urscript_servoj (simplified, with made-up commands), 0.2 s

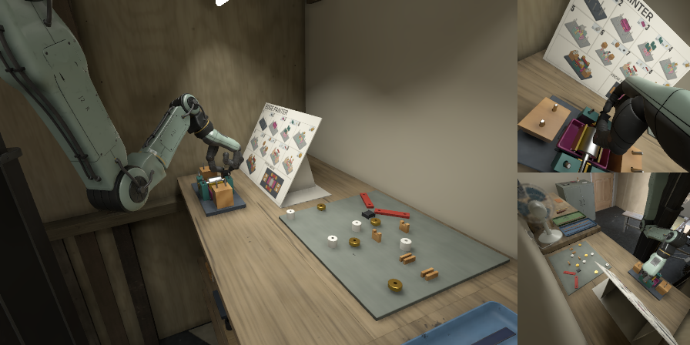R joints -69 10 106 -26 -94 48, 334 455 912, -7 1 -100, 97 25 -6, 10, tips 23 35 129, 24 74 131, 8 54 76, -13 52 67. Torso joints 711. Base. Camera 383 -501 1277, 6 93 -37, 99 -9 -7
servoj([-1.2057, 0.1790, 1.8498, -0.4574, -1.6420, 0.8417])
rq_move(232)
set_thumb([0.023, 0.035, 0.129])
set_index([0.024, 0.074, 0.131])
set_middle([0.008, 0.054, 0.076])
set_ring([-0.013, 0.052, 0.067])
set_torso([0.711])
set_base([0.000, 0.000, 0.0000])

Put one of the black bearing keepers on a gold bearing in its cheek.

servoj([-1.2176, 0.1899, 1.8337, -0.4791, -1.6497, 0.8302])
rq_move(255)
set_thumb([0.023, 0.039, 0.127])
set_index([0.025, 0.068, 0.128])
set_ring([-0.013, 0.051, 0.067])
set_base([0.000, 0.000, -0.0002])
